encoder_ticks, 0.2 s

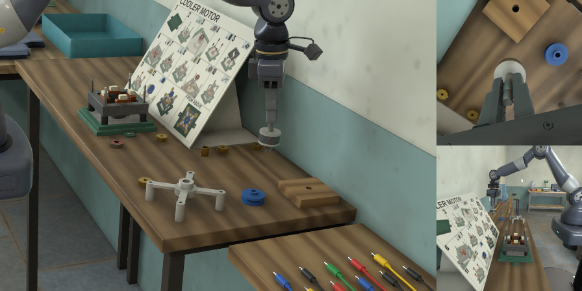R joints 13 48 63 -3 63 22, 624 -145 969, 10 -7 -99, -57 -83 0, 12. Torso joints 518. Camera -128 -1303 1442, 45 81 -37, 89 -44 10
2201,2596,2760,2015,2759,2300,12,518

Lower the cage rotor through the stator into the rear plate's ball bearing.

2154,2533,2859,2009,2725,2346,0,518
